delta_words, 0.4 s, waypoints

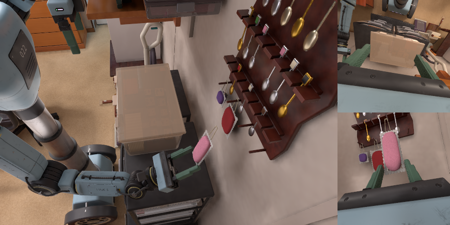R 82 562 255, 81 -55 19, 22 -2 -98, 52. L -257 345 530, 0 100 0, -17 0 99, 110. Camera 866, 2 80 60, 100 -2 0

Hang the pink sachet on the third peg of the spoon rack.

R right 58 up 21 away 7 tipaway 2 tipright 7 close 1 L right 0 tipaway 0
